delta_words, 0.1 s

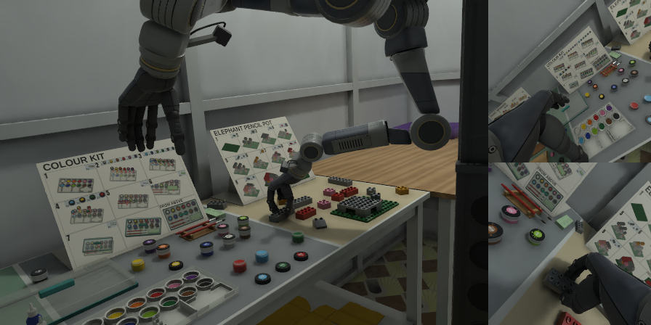R 82 400 1106, 0 100 0, -75 0 66, 26, tips 15 26 124, 24 66 126, 6 67 125, -10 40 62, -21 40 56. L -149 91 629, 0 100 0, 66 0 -75, 96, tips 15 12 123, 21 -106 124, 4 -106 125, -13 -107 122, -28 -104 102. Base. Camera 422, -2 21 98, 100 9 0

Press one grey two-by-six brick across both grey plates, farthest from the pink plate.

R up 14 tipaway 0 close 15t502528490i498485495m500488495r500500497l500500499 L right 0t500500500 B500500500
